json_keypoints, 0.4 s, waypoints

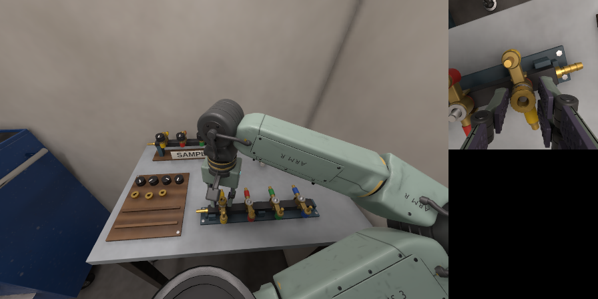R 465 -92 85, 0 1 -100, 52 86 0, 31. Base. Camera 237 -26 467, 73 -23 -64, -30 -95 0
{"arm": {"points": [465.4, -92.3, 205.5, 451.9, -113.4, 85.4, 478.2, -69.9, 85.5]}, "base": [0.0, 0.0, 0.000]}

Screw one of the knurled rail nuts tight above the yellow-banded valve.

{"arm": {"points": [465.0, -92.4, 205.2, 467.1, -111.9, 85.1, 461.8, -72.4, 85.2]}, "base": [-0.5, 0.3, 0.000]}
